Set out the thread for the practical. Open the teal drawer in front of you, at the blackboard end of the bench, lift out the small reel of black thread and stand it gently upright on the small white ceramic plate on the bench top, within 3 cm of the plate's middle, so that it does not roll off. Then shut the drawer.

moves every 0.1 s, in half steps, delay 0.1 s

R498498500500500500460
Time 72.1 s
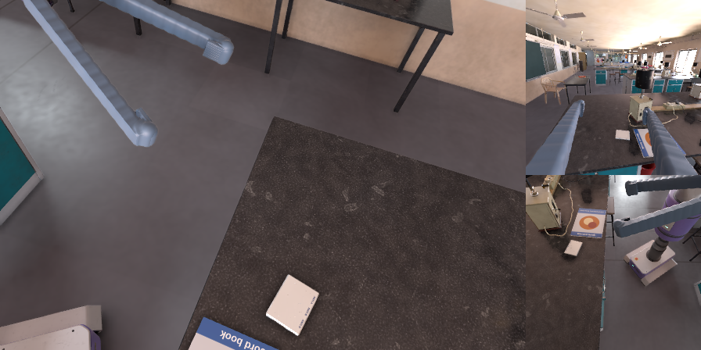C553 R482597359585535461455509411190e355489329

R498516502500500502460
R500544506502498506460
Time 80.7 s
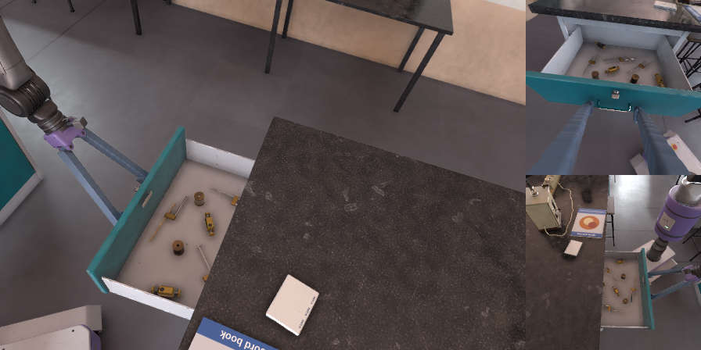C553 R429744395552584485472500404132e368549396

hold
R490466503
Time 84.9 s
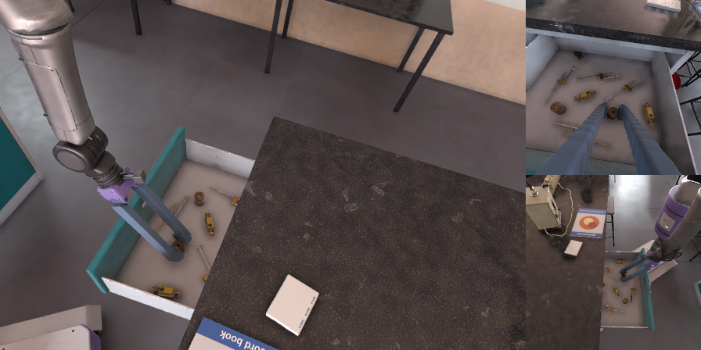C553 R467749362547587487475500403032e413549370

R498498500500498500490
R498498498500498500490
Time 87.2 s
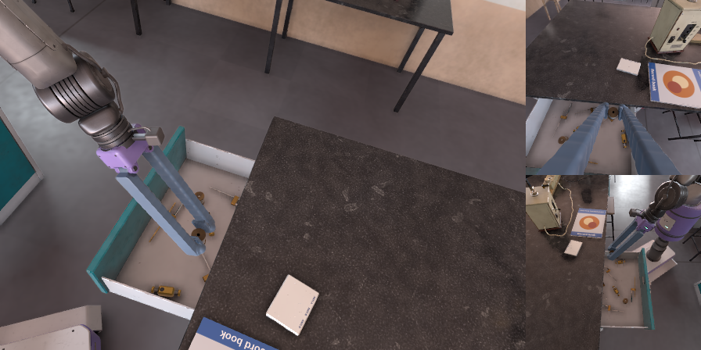C553 R487689341546588487469502405031e395502325

R583468447498504498500
R587476446498504498500
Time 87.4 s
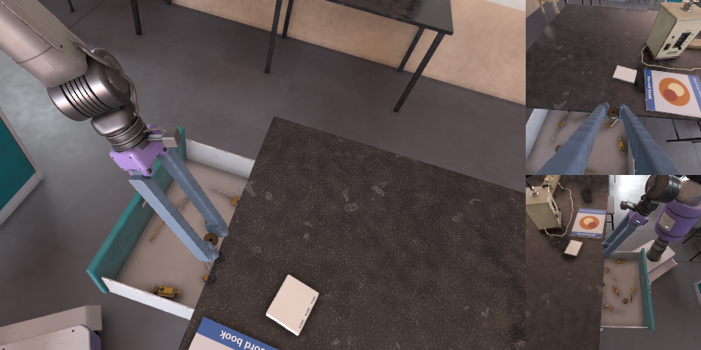C553 R495684336545588486468501405031e396501320

R589484446
R589490446498502496500
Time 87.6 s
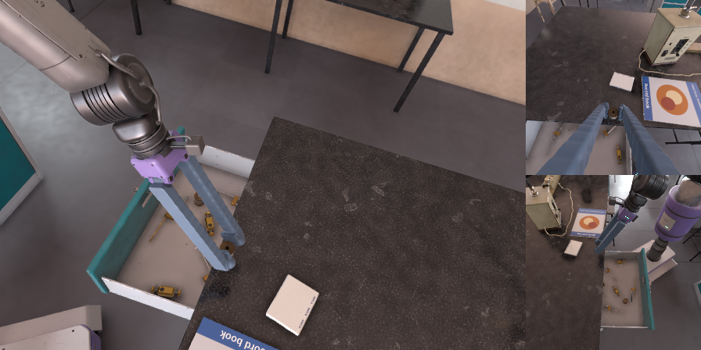C553 R505682330545588485466501406031e400502316

R591496446498504496500
R593498448
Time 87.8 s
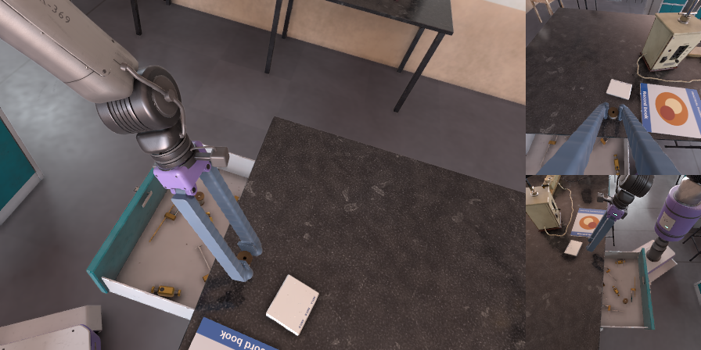C553 R515681324544588484466501406031e405504313

R593500448498502498500
R589500446498504498500
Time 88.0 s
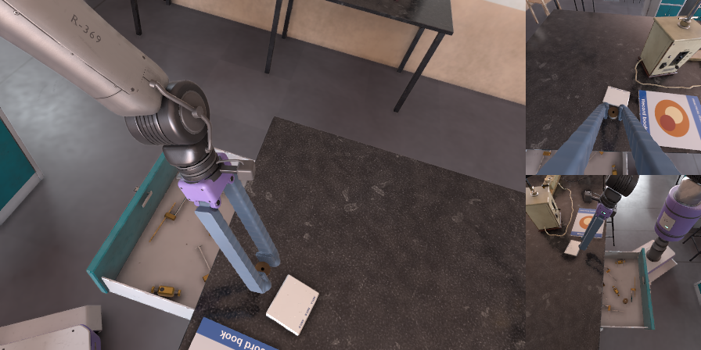C553 R525682319544588484464500407031e411507310

R581500453
R566500462
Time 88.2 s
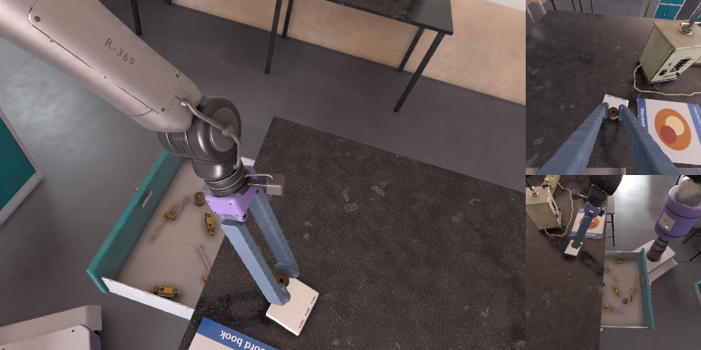C553 R535682313543589483463500407031e417511308

R537496478
hold
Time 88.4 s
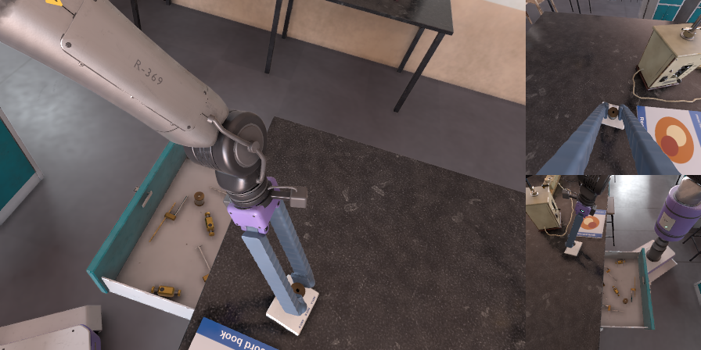C553 R542683309543588482463500407031e421515306

hold
hold
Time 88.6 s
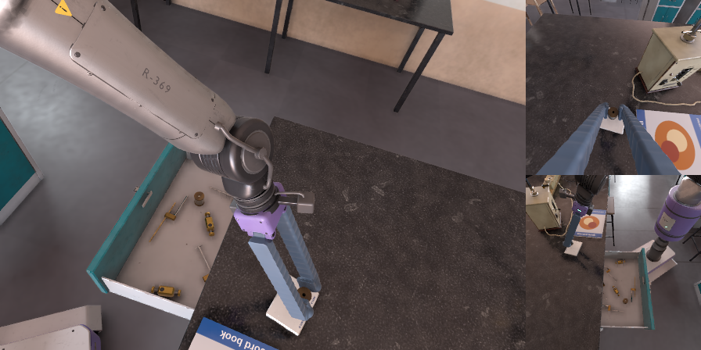C553 R544683308544588482463500407031e422515305

hold
hold
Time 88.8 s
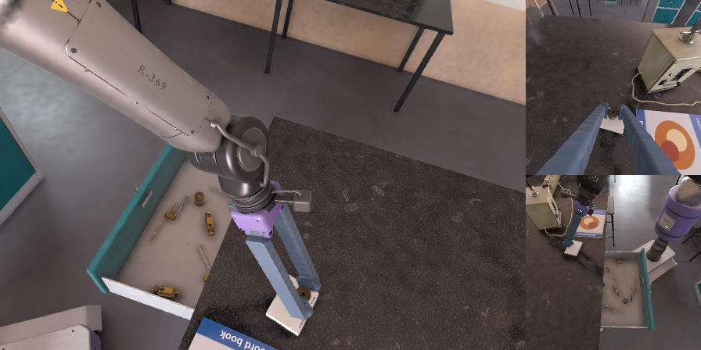C553 R544682308545588482463500407031e422515306

R494516502
R492536504
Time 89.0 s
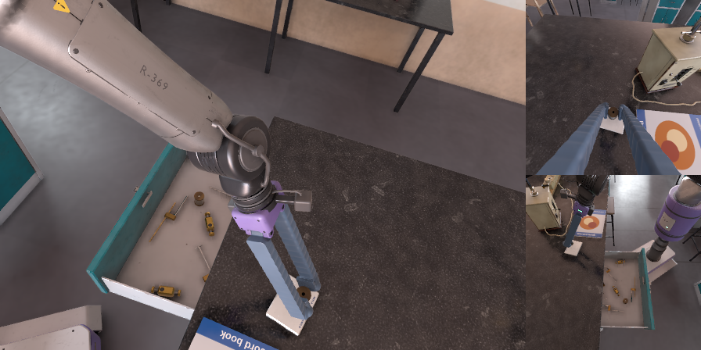C553 R544682308545588482463500407031e422515306

R494542504500500498500
R494534500
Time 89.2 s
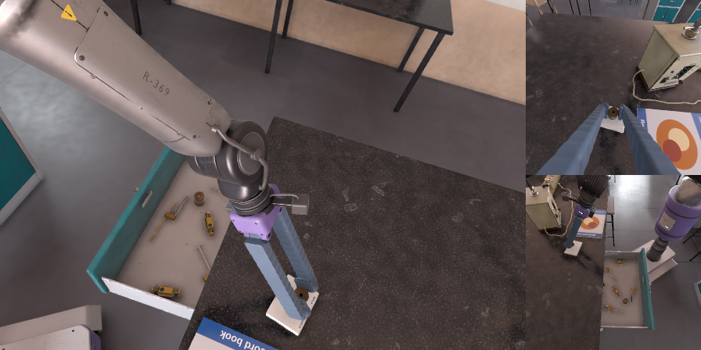C553 R543687309545588482463500407031e424517306

R494522500
R498514500
